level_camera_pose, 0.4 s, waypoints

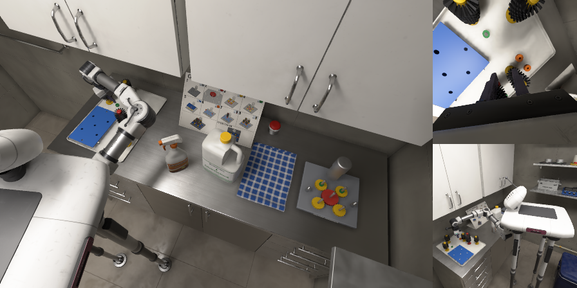R -492 980 887, 21 97 16, 78 -26 57, 31. Base. Camera 1124, 2 85 53, 100 -3 0
R377745472521597516578474557031 B500500500

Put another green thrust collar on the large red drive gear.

R363769489493599511580499559031
